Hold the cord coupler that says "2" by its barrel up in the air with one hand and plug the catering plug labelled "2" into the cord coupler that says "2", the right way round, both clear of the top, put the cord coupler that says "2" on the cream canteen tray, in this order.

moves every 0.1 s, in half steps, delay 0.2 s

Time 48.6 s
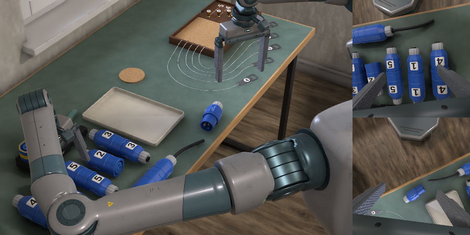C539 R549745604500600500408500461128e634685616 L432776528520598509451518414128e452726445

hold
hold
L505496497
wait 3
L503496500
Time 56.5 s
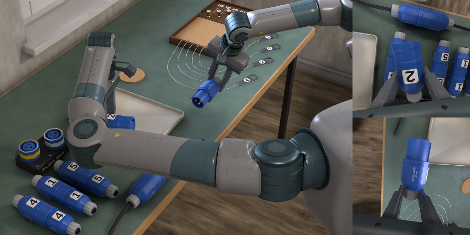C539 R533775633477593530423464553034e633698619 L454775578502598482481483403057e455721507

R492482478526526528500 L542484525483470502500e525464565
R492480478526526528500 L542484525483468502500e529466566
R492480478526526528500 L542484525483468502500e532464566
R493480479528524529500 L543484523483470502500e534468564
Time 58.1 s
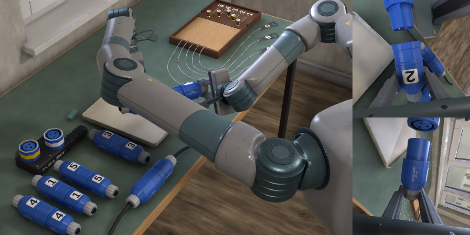C539 R520767618466548581481412544034e608701607 L475769592518588457534453419057e471703536

hold
hold
hold
hold
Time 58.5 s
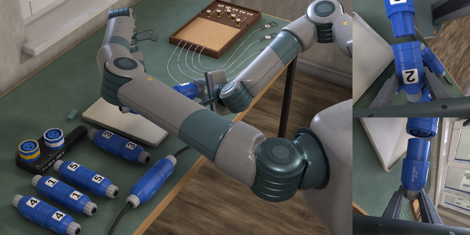C539 R519767618466547581482412544034e607701607 L475769592518588457534453419057e471702536

R500498497
R497498495502502501500
R493498492
R491498493
R489496491
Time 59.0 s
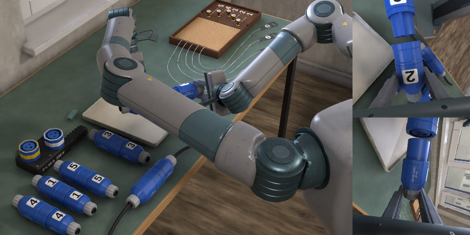C539 R519767618466547582482412543034e606702606 L475769592518588457534453419057e471702536

R486496492
R481496488
R477498487
R471498485
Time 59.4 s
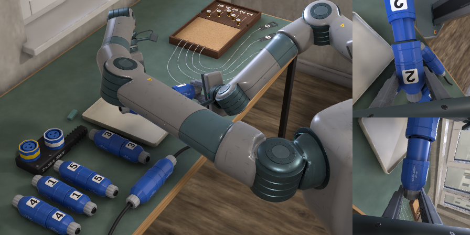C539 R516767616466547582482411543034e604702605 L475769592518588457534453419057e471702536

R468498483
R465498483
R465496483
R470496484
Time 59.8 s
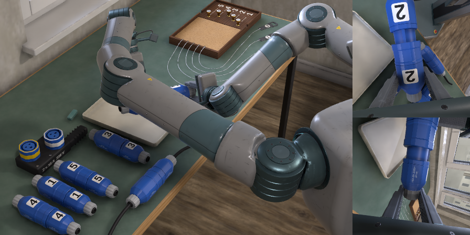C539 R511767615467547582482412543034e600703602 L474769591517588456535453419057e471702536

L513494503
hold
hold
hold
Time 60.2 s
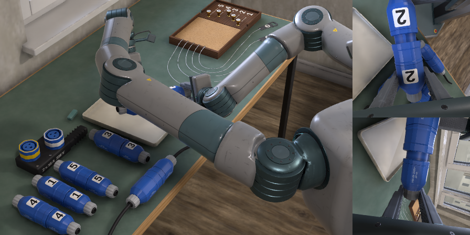C539 R509767614468547582482412543034e598704600 L473769591517588456535453419057e471702535

R504496495
R516496500
R519496502
R514496501 L513494503500500497509
R510498500
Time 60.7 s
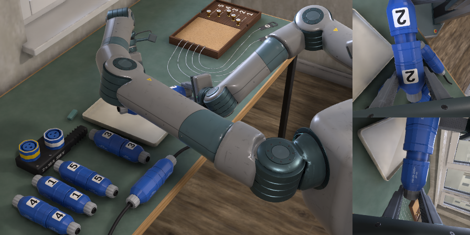C539 R511767614467546582482411543034e599703601 L475769592517588456535453419057e471702536

L500496497e508496506
L486498492e506490502
L473496486e503490500
L462496480
